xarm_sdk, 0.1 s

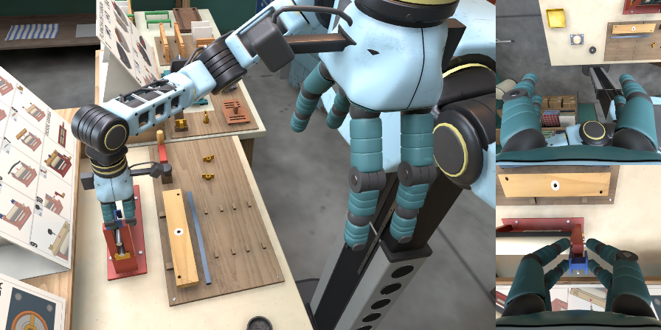R 515 -35 1009, 0 0 -100, -4 100 0, 21, tips 19 -19 131, 19 19 131, -19 20 131, -19 -20 131. L 272 282 1418, 0 0 -100, 0 -100 0, 112, tips 19 66 131, 19 -66 131, -19 -66 131, -19 66 131. Base. Camera 418 487 1636, -21 -69 -69, -97 22 7
right.set_servo_cartesian([515.1, -35.2, 1009.0, -179.9, -0.2, -177.5])
right.set_gripper_position(162)
right.move_thumb(19.0, -18.8, 131.3)
right.move_index(18.6, 18.7, 131.0)
right.move_middle(-18.6, 20.2, 131.4)
right.move_ring(-18.6, -20.3, 131.5)
left.set_servo_cartesian([272.0, 282.1, 1417.8, 179.9, 0.1, 0.1])
left.set_gripper_position(850)
left.move_thumb(18.6, 66.1, 131.0)
left.move_index(18.6, -66.1, 131.0)
left.move_middle(-18.6, -66.1, 131.0)
left.move_ring(-18.6, 66.1, 131.0)
base.move(0.0, 0.0, 0.0)

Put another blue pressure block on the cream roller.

right.set_servo_cartesian([514.9, -35.8, 1001.7, -180.0, 0.2, -177.5])
right.set_gripper_position(163)
right.move_index(18.6, 18.6, 131.5)
right.move_middle(-18.6, 4.2, 126.4)
right.move_ring(-18.6, -4.4, 126.5)
left.set_servo_cartesian([272.0, 282.1, 1417.9, 180.0, 0.1, 0.1])
base.move(-0.1, 0.0, 0.0)
